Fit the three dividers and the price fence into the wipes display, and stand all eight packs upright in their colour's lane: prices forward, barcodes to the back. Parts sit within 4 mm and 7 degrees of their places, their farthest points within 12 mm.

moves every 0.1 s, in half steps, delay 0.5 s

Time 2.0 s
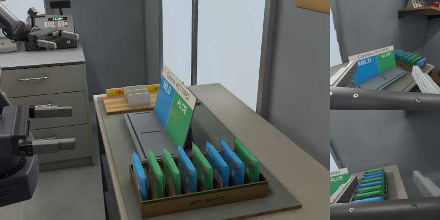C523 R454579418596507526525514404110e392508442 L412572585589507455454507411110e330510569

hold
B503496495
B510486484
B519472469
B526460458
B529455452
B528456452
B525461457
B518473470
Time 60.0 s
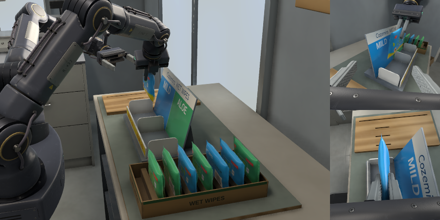C523 R485603570486581557597500525012e455532472 L461604615566519428426500433110e375554608

R510550499501500492500
R508538499502500494500
R504530500
R500524498
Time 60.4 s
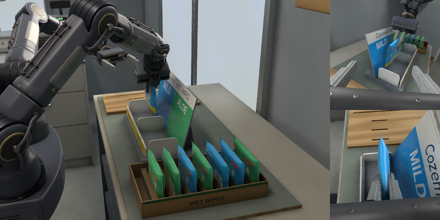C523 R486617571489581558597495525012e458535474 L461604615566519428426500433110e375554608

R500512498
hold
hold
hold
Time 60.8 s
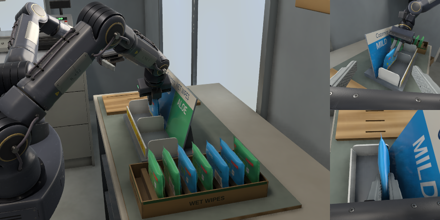C523 R488628571493581559596490525012e462540475 L461604615566519428426500433110e375554608

R498498496500500500511
hold
hold
R500498498
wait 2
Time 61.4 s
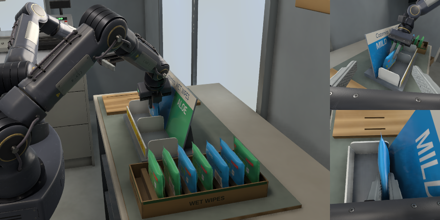C523 R488630571493581559596490525012e463542476 L461604615566519428426500433110e375554608

R500498498502500498500
R504490500503500490500
R510480501504500480500
R516472503508500469500
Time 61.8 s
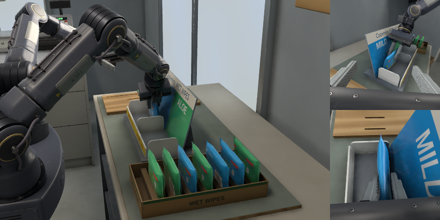C523 R488630571493581559596490525023e463542476 L461604615566519428426500433110e375554608

R518466503510500467500
R518460499508500471500
R513454491504500480500
R510448469502500496500
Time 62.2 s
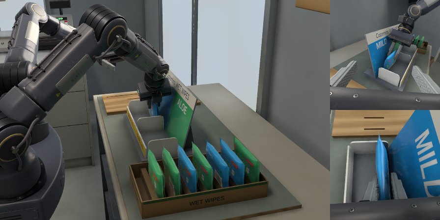C523 R489630571495580560596487525023e463541476 L461604615566519428426500433110e375554608

R508444441499500510511
R509464411495500516500
R508486393495500516500
R509498385495500516500
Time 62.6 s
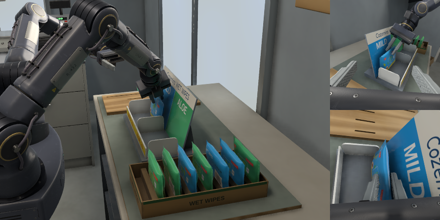C523 R493623572512576564591466524023e457535475 L461604615566519428426500433110e375554608

R511498383497500516500
R509500385497500516500
R509500385495500514500
R511498385495500514500
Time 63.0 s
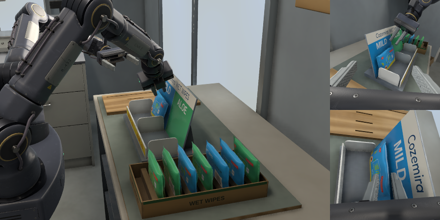C523 R495614561510577563592469524023e457529464 L461604615566519428426500433110e375554608

R511496383495500516500e500496422
R511498383497498516500e498500426
R513500383497498514500e493500436
R515504386497500512500e492500446
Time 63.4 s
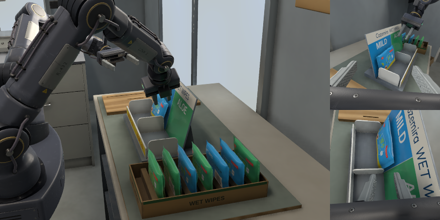C523 R497614538501579561595480524034e460525446 L461604615566519428426500433110e375555608

R521508386497500508500
R528514390498500504500
R532518393
R536522397500500498500
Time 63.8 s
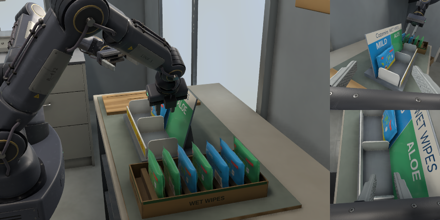C523 R500613514492580559596491525034e460524430 L461604615566519428426500433110e375555608

R539524405
R532522423500500496500
R522514450
R510506473
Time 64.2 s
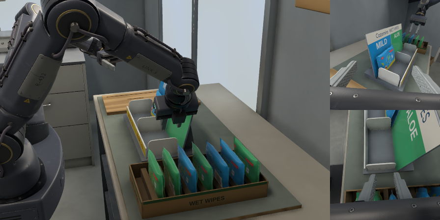C523 R504615491488581558597497525034e458524419 L461604615566519428426500433110e375555608

hold
hold
R498502500
R498514500502500498500
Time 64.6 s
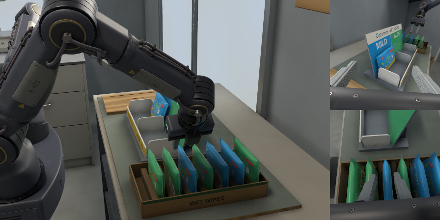C523 R512620472489581558597496525034e459527412 L461604615566519428426500433110e375555608

R500530500
R500546498502500496500
R500554498
R500548500502500496500
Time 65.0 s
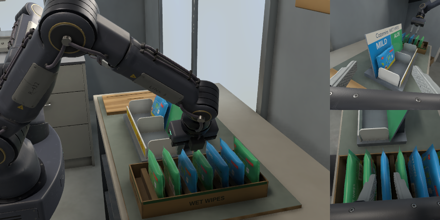C523 R513621468489581558597495525034e460528411 L461604615566519428426500433110e375555608

R500538500
R500520498
hold
hold
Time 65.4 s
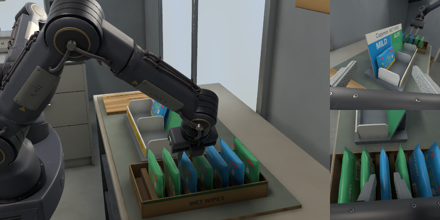C523 R513627469490580559597493525034e462530411 L461604615566519428426500433110e375555608

R498498498500500498479
hold
R498500500500500500500
hold
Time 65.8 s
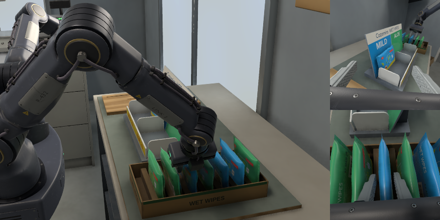C523 R513635469492580559596492525034e466534410 L461604615566519428426500433110e375555608

R500500498500500500496
hold
hold
hold
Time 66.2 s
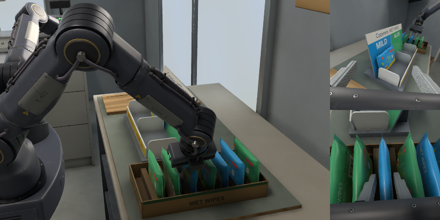C523 R513635469492580559596491525027e466534410 L461604615566519428426500433110e375555608

R496478498
R494454498
R494426496500500502500
R494408498498500504500
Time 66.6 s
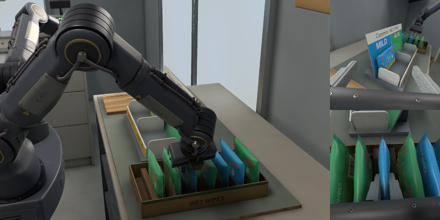C523 R514635469492580559596491525014e466534411 L461604615566519428426500433110e375555608

R493396511497500508500
R488400529497500512500
R481430562499500510500
R471462591500500506500
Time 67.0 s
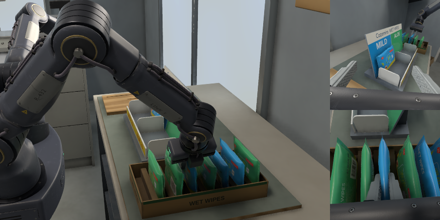C523 R513631469492580559596491525013e464532411 L461604615566519428426500433110e375555608

R462484605500500502496e504496532
R458490612500500500509e509496535
R460492609
R460492609
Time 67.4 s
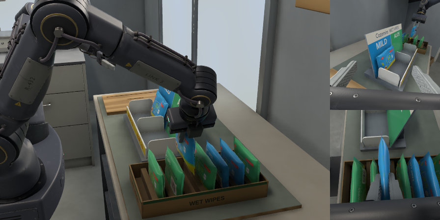C523 R512611471488581557597497525013e455524413 L461604615566519428426500433110e375555608

R464494603502500500500
R477494564
hold
hold
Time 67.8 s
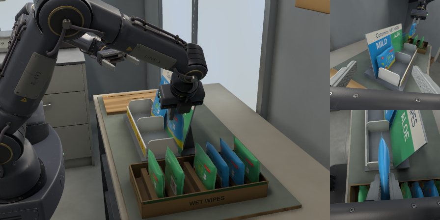C523 R505606492486581557597500525013e455522420 L461604615566519428426500433110e375555608

hold
hold
hold
R493498513500500500497
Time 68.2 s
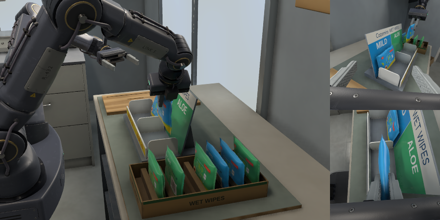C523 R498605513486581557597500525014e457522429 L461604615566519428426500433110e375555608

R487496533
R478496558
R474494576
R471494589
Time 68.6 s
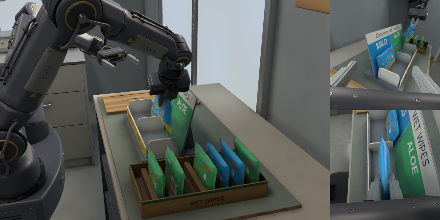C523 R498605512486581557597499525014e457522429 L461604615566519428426500433110e375555608

R467494593
R467494595
R469496595
R471496596
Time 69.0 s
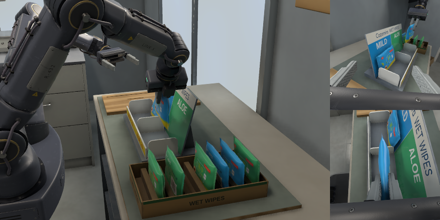C523 R496604519486581557597500525013e458522433 L461604615566519428426500433110e375555608

R473496594
R473496592
R475498586500500500500
R481498568
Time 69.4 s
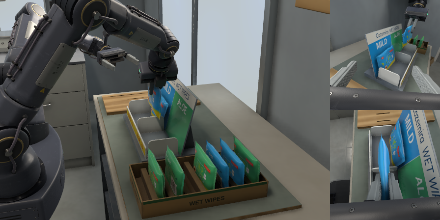C523 R490604538486581557597500525013e458523446 L461604615566519428426500433110e375555608

R487498545
R494496521
hold
hold
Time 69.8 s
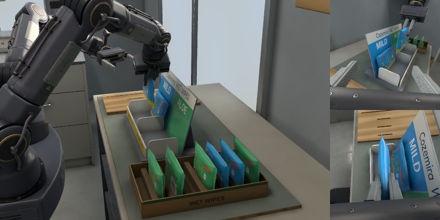C523 R484604559486581557597500525013e457527461 L461604615566519428426500433110e375554608

hold
hold
R498498498
hold
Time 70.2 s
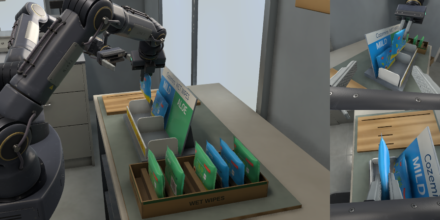C523 R481604570485581556597500525013e456531470 L461604615566519428426500433110e375554608

hold
hold
hold
R500500496
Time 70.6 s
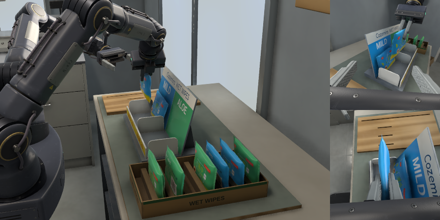C523 R482604570486581557597500525013e456531470 L461604615566519428426500433110e375554608

R500516496
R500536498502500498500
R502560498
R504576498502500496500
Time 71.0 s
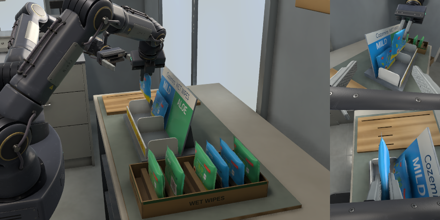C523 R481604570486581557597500525013e456531470 L461604615566519428426500433110e375554608

R506574498e527534512
R510562499
R512548499502500498500
R510540499
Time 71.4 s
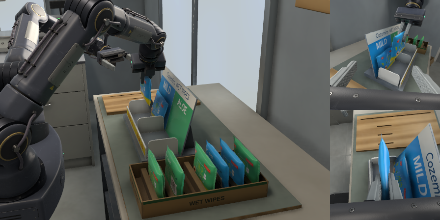C523 R482607570486581557597499525013e457532471 L461604615566519428426500433110e375554608

R504530500
R502522498
R500510498
hold
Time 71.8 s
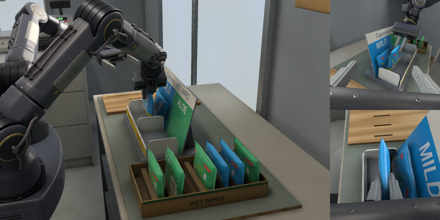C523 R483622570487581557597498525013e462538473 L461604615566519428426500433110e375554608

hold
R498500498500500500510
hold
hold
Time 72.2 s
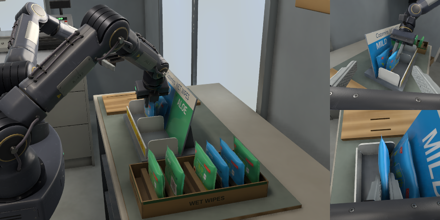C523 R485630571488581558597497525013e465542474 L461604615566519428426500433110e375554608

hold
hold
R502492498502500494500
R508484499503500486500
R514472501506500475500
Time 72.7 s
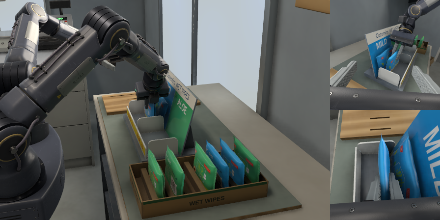C523 R485630571488581558597497525021e465543475 L461604615566519428426500433110e375554608

R518466503508500467500
R518456501508500469500
R514450497504500480511
R510448473499492492500
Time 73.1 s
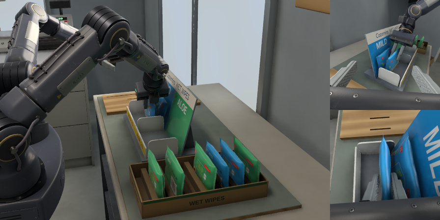C523 R485630571489581558597495525023e464542475 L461604615566519428426500433110e375554608

R508446441492476503500
R507458409482460505500
R506474389478448504500
R505486377476440500500
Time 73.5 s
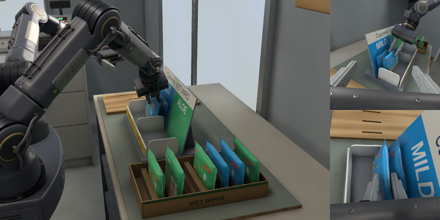C523 R489623571505578562594475524023e459536474 L461604615566519428426500433110e375554608

R506490373476436496500
R506490373475436494500
R508488373477436490500e511498457
R510490375479436488500e505494458
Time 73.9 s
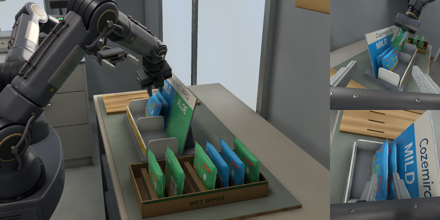C523 R491614561497582558589475539034e460531464 L461604615566519428426500433110e375554608

R512490373479436486500e497488460
R512490375481436483500
R514490375483434481500
R519490382487432481500
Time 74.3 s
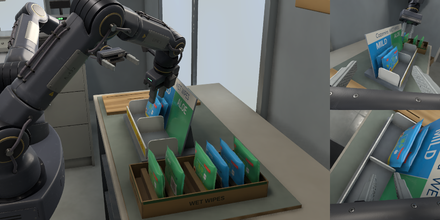C523 R492611536479590538563483576034e464530453 L461604615566519428426500433110e375555608

R524494394489432485500
R531502411491430491500
R537510435494430496500
R542514453494428500500
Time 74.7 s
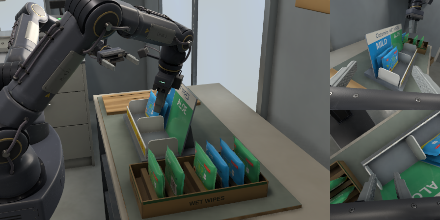C523 R495609511477596514521491597034e463527443 L461604615566519428426500433110e375555608

R546518468492430505500
R548522474490430507500
R552522476488430507500
R552522476488432505500
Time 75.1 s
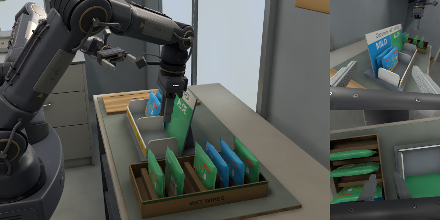C523 R500608489485599497473498596034e461524434 L461604615566519428426500433110e375555608

R552522476488432503500
R552522476488430501500
R554520478488430499500e521526508
R553518480488434497500e518522505
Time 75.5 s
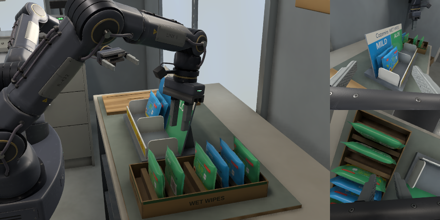C523 R510612482487598485429501570034e467530435 L461604615566519428426500433110e375555608

R551518480490440497500
R539514485492450497500
R527510488494464496500
R515504493496480498500
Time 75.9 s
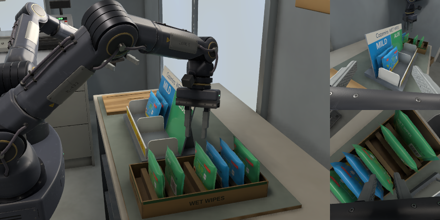C523 R521617477495596472404503527034e473536439 L461604615566519428426500433110e375555608

hold
hold
hold
hold
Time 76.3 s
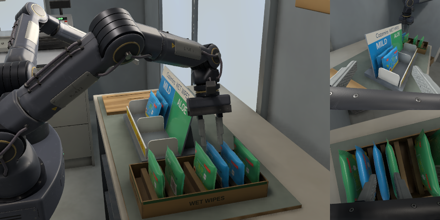C523 R532621474510593466401505484034e475540439 L461604615566519428426500433110e375554608

R498502498
R500514498
R500530500
R500546500500500502500
R502556500500502502500
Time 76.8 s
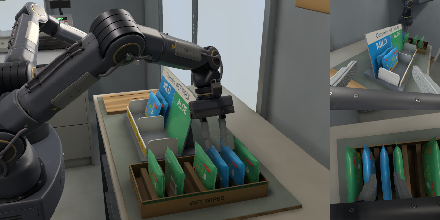C523 R534621473514593465403505475034e476540439 L461604615566519428426500433110e375555608

R502550498500502502500
R500540498
R498524496
R498512496
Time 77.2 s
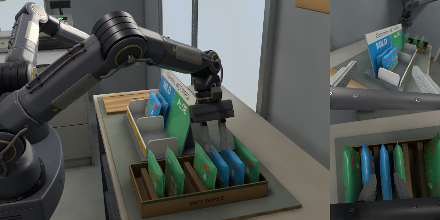C523 R534626473514593465403505475034e477541440 L461604615566519428426500433110e375555608

hold
R498504498500500500497
hold
hold
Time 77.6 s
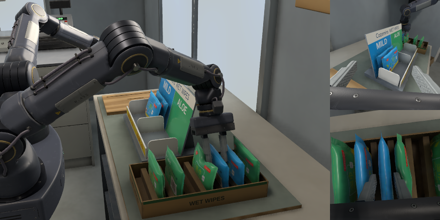C523 R535635474512593464403504476033e480546442 L461604615566519428426500433110e375554608

R496504496
R496504496502500500497
hold
R498502498500500500497
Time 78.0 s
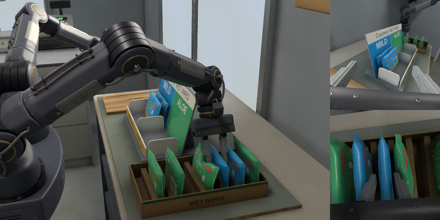C523 R535635474512593464403503476033e480547442 L461604615566519428426500433110e375555608

hold
R498502498500500500497
hold
R496502496502500500497
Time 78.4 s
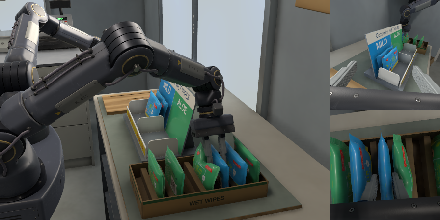C523 R535635473512593465403504476027e480547442 L461604615566519428426500433110e375555608

hold
R498502496500500500497
hold
R498502498500500500497
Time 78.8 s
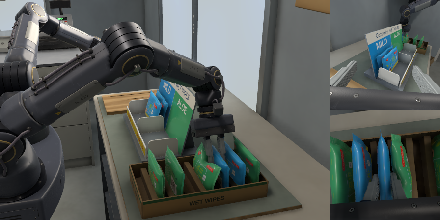C523 R535635474512593464403503476021e480547442 L461604615566519428426500433110e375555608

hold
hold
hold
R496482496
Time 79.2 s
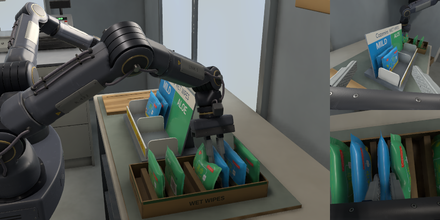C523 R535635473512593464403503476017e480547442 L461604615566519428426500433110e375555608

R496458496
R496432496
R496412496
R498394498500502502500
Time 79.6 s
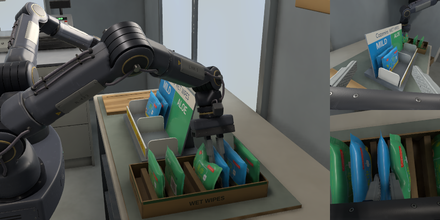C523 R535635474512593464403503476016e480547442 L461604615566519428426500433110e375555608

R494392498500506504500e484476497
R478412500502522506500
R460440499506540504500
R444468500508556501500
